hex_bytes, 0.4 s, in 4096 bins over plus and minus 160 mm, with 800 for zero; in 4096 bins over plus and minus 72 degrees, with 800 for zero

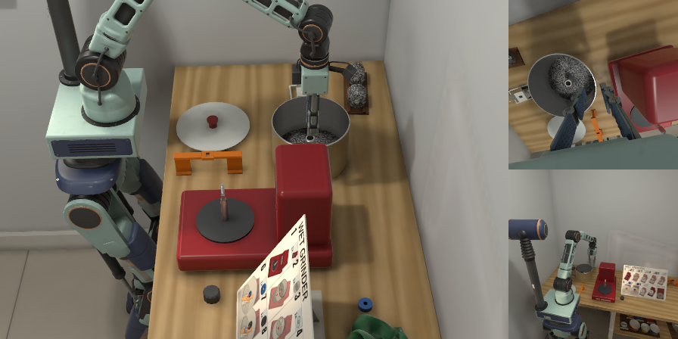R 103 1243 1403, 0 100 0, 0 0 -100, 34. Base. Camera 1453, -2 71 71, 100 3 0

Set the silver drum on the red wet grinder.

82E83498C800800800C15800800800
